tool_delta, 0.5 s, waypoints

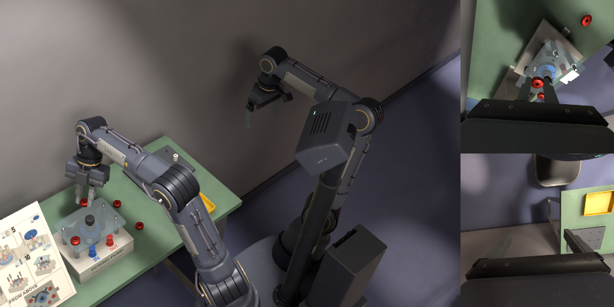R 254 1223 1399, 0 100 0, -74 0 -67, 110. L -251 1297 1057, -9 95 -30, 96 0 -27, 24. Base. Camera 1479, 9 71 70, 99 -12 0

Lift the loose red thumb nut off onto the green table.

R500500500 L615556483535501610476 B500500500
